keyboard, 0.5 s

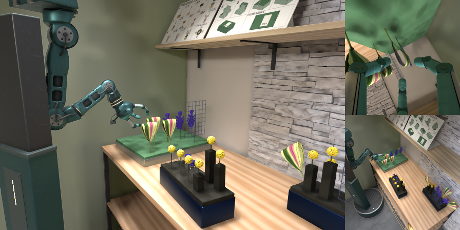R -157 276 1198, 64 50 58, 1 -76 65, 57, tips 0 -37 152, 32 18 152, -32 18 152. Base. Camera 489, 0 21 98, 100 -1 0

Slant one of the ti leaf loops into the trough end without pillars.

> d2 r3 w3 k3 e4 l3
